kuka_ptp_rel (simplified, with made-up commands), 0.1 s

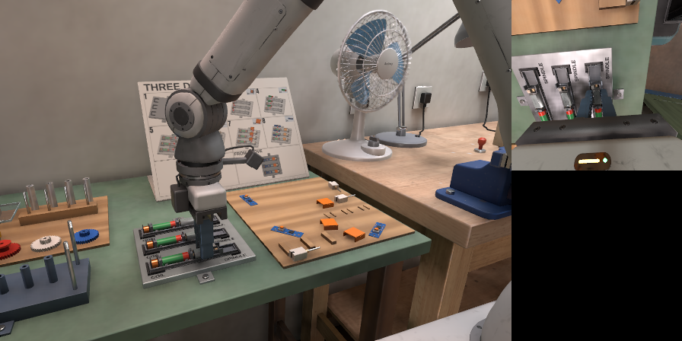R joints -46 23 114 0 42 132, 388 336 869, 0 0 -100, -100 -7 0, 16. Torso joints 418. Camera -95 420 1172, 89 -32 -33, -34 -94 0

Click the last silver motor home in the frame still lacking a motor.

PTP_REL {A1 0.05, A2 -0.34, A3 -0.16, A4 0.02, A5 0.49, A6 -0.07}
GRIP(0.0)
